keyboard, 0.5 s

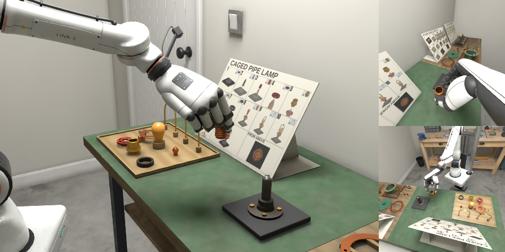R 72 358 981, 42 83 36, 64 1 -77, 13, tips 21 42 176, 22 88 178, 9 64 89, -14 61 80, -31 60 72. Camera 554, 0 35 94, 100 1 0

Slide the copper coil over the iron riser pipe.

> d70 r3 s89 i1 e7 l2 x13
